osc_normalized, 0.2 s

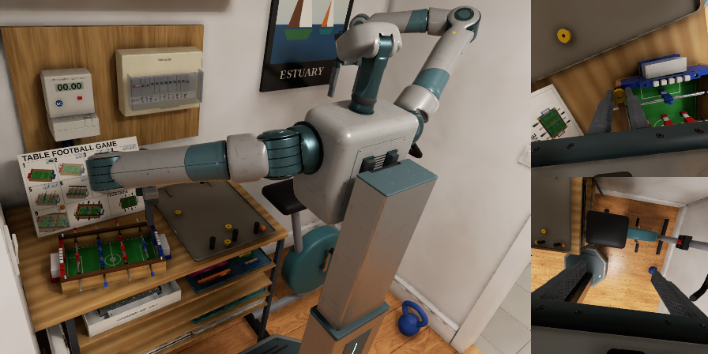R 462 -387 1376, 0 0 -100, 0 -100 0, 128. L 559 383 919, 0 0 -100, -97 23 0, 23. Base. Camera -569 806 1903, 65 -54 -53, -57 -81 14

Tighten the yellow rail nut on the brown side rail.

[0.000, 0.000, 0.000, 0.000, 0.000, 0.000, -1.00, 0.000, 0.000, 0.000, -0.001, -0.004, -0.609, 0.99, 0.000, 0.000, 0.000]
